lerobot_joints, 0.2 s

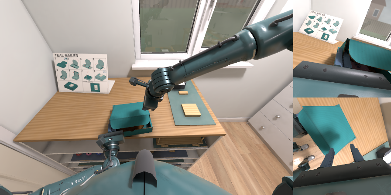R joints 118 17 -125 112 75 -43 19, 464 -1 1057, 42 25 -87, 91 -16 39, 50. L joints 8 35 -63 107 -76 -74 106, 439 177 944, 98 18 9, 18 -98 5, 2. Torso joints 487. Base. Camera 112 -1 1420, 73 -1 -68, -1 -100 0
{"right_j1.pos": 118.3, "right_j2.pos": 16.9, "right_j3.pos": -125.2, "right_j4.pos": 112.4, "right_j5.pos": 75.3, "right_j6.pos": -43.4, "right_j7.pos": 19.4, "right_grip.pos": 46, "left_j1.pos": 7.6, "left_j2.pos": 35.1, "left_j3.pos": -63.5, "left_j4.pos": 107.2, "left_j5.pos": -76.0, "left_j6.pos": -74.2, "left_j7.pos": 105.6, "left_grip.pos": 2, "t1.pos": 487.3, "forward.pos": 0.0, "left.pos": 0.0, "turn_left.pos": 0.0}

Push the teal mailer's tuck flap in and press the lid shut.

{"right_j1.pos": 117.4, "right_j2.pos": 9.4, "right_j3.pos": -122.7, "right_j4.pos": 104.6, "right_j5.pos": 88.8, "right_j6.pos": -48.2, "right_j7.pos": 6.0, "right_grip.pos": 46, "left_j1.pos": 7.5, "left_j2.pos": 35.2, "left_j3.pos": -63.3, "left_j4.pos": 107.5, "left_j5.pos": -75.0, "left_j6.pos": -74.0, "left_j7.pos": 105.2, "left_grip.pos": 0, "t1.pos": 487.0, "forward.pos": 0.1, "left.pos": -0.2, "turn_left.pos": 0.0}
